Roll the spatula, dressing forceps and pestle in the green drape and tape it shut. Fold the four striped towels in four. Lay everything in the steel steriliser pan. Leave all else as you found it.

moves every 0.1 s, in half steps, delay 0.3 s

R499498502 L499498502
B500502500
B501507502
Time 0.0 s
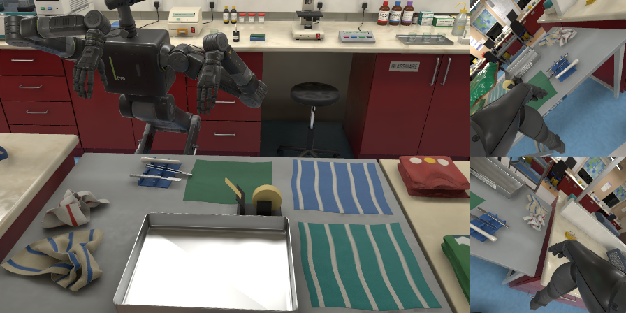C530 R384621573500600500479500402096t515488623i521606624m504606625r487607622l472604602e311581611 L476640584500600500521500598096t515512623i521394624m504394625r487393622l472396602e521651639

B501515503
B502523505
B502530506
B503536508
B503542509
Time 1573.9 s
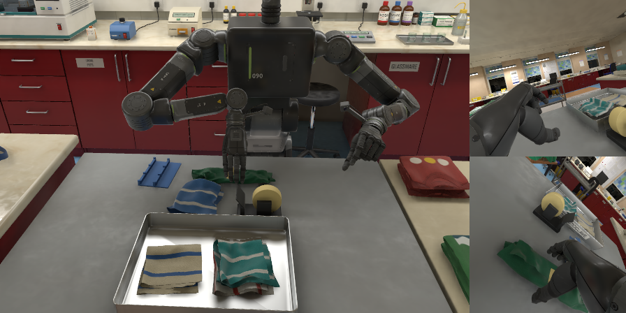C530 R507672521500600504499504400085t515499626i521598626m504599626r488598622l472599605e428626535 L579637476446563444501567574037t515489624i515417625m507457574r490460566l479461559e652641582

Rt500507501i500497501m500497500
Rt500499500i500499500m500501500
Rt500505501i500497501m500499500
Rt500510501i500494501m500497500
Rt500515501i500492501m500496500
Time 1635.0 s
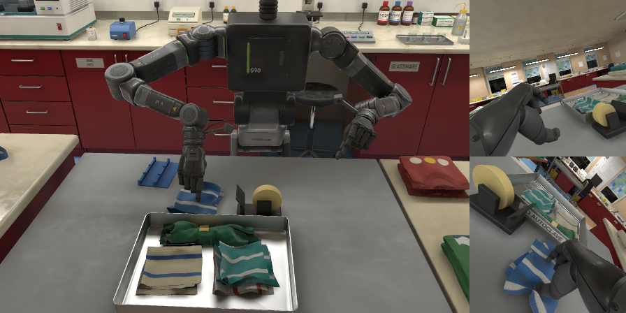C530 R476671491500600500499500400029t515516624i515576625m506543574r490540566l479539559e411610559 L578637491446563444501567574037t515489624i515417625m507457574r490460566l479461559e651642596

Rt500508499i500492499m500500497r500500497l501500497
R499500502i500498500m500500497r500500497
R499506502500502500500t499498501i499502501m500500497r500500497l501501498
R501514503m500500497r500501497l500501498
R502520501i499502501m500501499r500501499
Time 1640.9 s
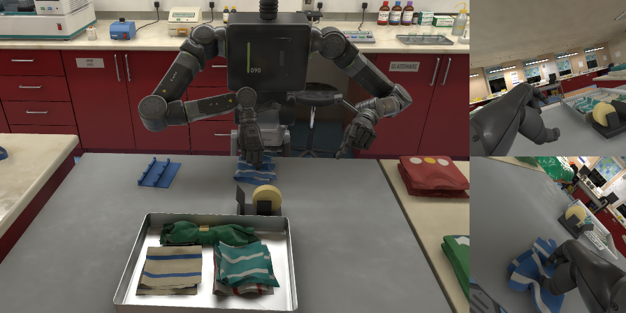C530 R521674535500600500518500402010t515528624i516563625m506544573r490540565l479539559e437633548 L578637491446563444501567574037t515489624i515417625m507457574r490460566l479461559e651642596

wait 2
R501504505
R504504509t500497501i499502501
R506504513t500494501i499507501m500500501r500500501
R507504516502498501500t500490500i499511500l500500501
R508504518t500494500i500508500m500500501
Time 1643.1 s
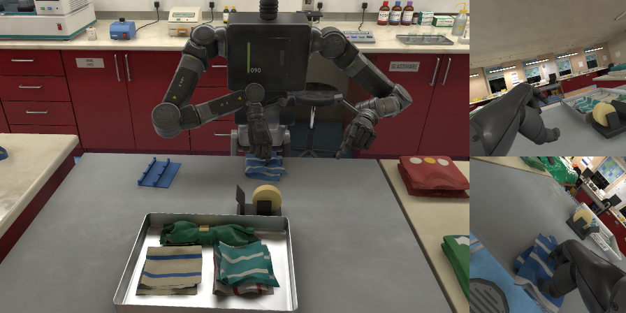C530 R527674545500600500521500402018t515525623i516572624m507544572r490540564l479539558e447639547 L578637491446563444501567574037t515489624i515417625m507457574r490460566l479461559e651642596

Rt499497501i499502501m500500497r499500497l500500498
Rr499501498l500501499
Rt500499501m499500500r500501500
Rt500499501m500500502r500501502l500500501
Rt500498501i500502501m500500503r500500503l500499502
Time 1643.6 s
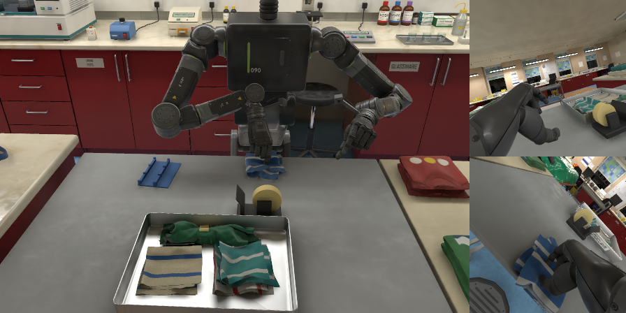C530 R527674545500600501521501402011t515529623i516566624m507544567r490540560l479540554e447639548 L578637491446563444501567574037t515489624i515417625m507457574r490460566l479461559e651642596

R499502502500498500500t500498501m500500503l500499502
R501504503500496500500m500500503r500499502l500500502
R500504504500496500500t500499500i499501500r500500502
R500504507502494501500l501500501
R501504510502492501500m500500501l501500501
R501502510502490501500r500500501
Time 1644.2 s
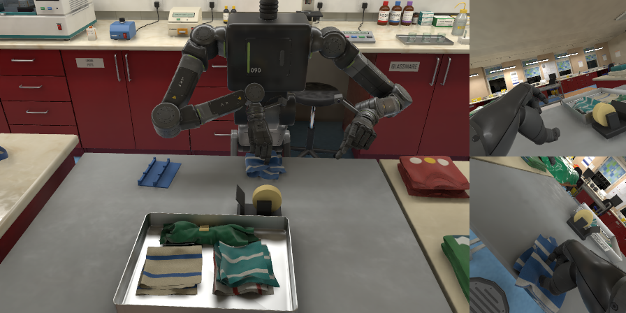C530 R528674545500600501522501403012t515529624i516567625m506543571r490541562l478540556e447639548 L578637491446563444501567574037t515489624i515417625m507457574r490460566l479461559e651642596

R500502512503492499500m500500501
R500502512506494501500
R500502512508498502500
R500502512508498502500
R500502512508500502500
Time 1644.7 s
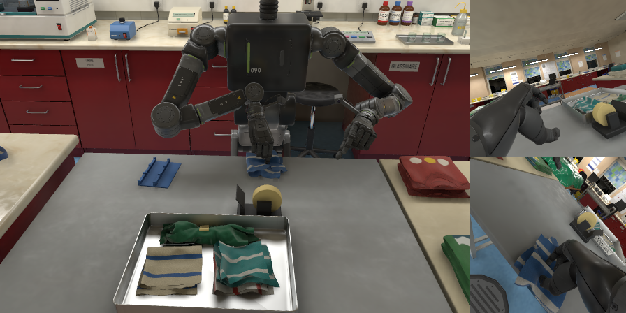C530 R528674547500600502529502404012t515529624i515569625m507543572r490541564l479540558e446639547 L578637491446563444501567574037t515489624i515417625m507457574r490460566l479461559e651642596

R499502509508500502500l500499501
R499504506506500501500
R497504505
hold
hold
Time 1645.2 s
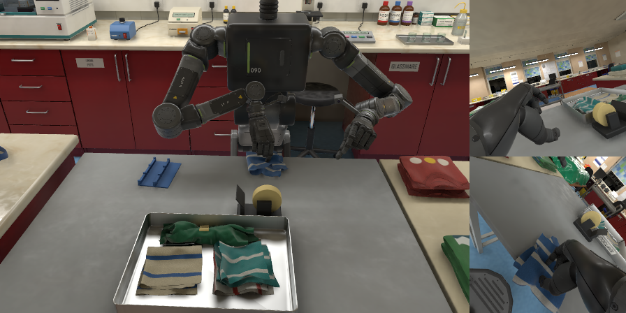C530 R529674549498600507529507405013t515528624i515569625m507543572r490541564l479539558e448639547 L578637491446563444501567574037t515489624i515417625m507457574r490460566l479461559e651642596

hold
R497500501 L496500502
R497498501 L494500506
R497494501 L492502509
R497488501502500501500 L491502511498500499500i500499500
R498482499 L488504514
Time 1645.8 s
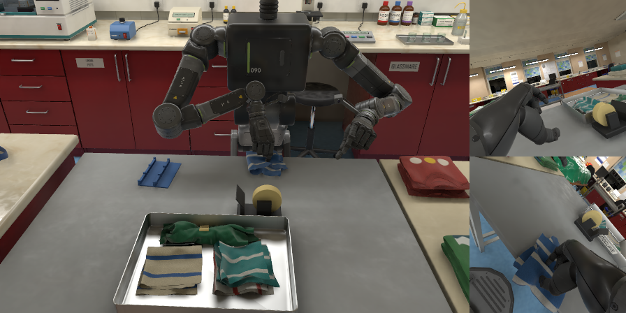C530 R529674550498600508529508405013t515528624i515569625m507543572r490541565l479539559e448640547 L578637491446563444501567574037t515489624i515417625m507457574r490460566l479461559e651642597

R501478498 L487506515497500501500
R502478497t500494501i500503501m500500502r500500502l500500501 L487508515497500501500
R502480497 L488510516t500501500
R500480496t500490500i500508500 L488510516498500499500
R500480496t500498500i500501500 L487510515497500501500
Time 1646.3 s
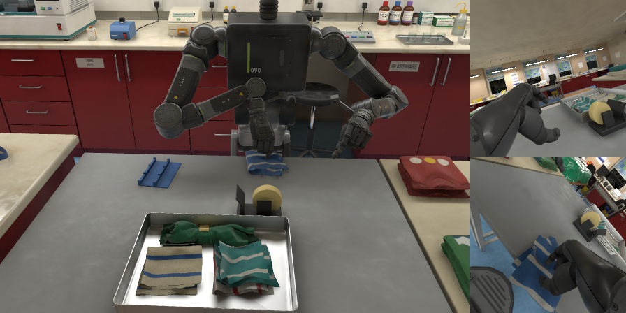C530 R529671550497600509529509405013t515528624i515569625m507543573r490541565l479539559e449639546 L576638494446562443501568573038t515489624i515416625m507457574r490460566l479461559e649644599

R501480494500502500500t500495500i500505500 L487510515
R502482492t500498500i500501500e509488489 L488512514497500501500t500501500i500499500
R503482490500502500500t500495500i500505500e509482484 L488512514
R503482490500502500500t500499500i500501500e508478482 L489514512498500499500
R504484489498504499500t500496500i500503500e508476482 L489514512498500499500
